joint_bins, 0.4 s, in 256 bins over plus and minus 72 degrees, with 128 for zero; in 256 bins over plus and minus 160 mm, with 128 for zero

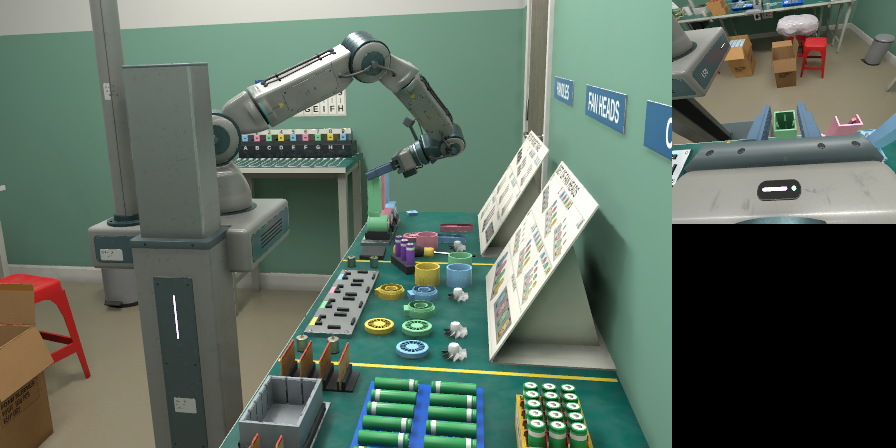R joints 68 60 22 78 21 98 -144, 414 -297 987, 1 92 -40, 100 -1 0, 37. Torso joints 582. Base. Camera -1285 -549 1285, 95 20 -24, 20 -98 -4

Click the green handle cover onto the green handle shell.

128 126 128 131 127 125 128 85 128 128 128 128
